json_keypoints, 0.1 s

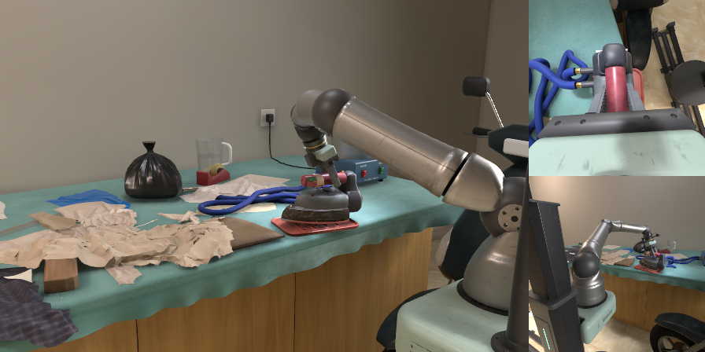R 661 -167 128, -10 -43 -90, -97 22 0, 34. Base. Camera -357 839 470, 78 -58 -22, -59 -80 1
{"arm": {"points": [672.8, -114.8, 235.3, 687.2, -172.7, 127.7, 634.1, -160.5, 127.9]}, "base": [0.0, 0.0, 0.000]}

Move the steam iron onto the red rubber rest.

{"arm": {"points": [675.1, -112.4, 228.5, 673.6, -166.5, 120.8, 652.8, -161.7, 120.8]}}
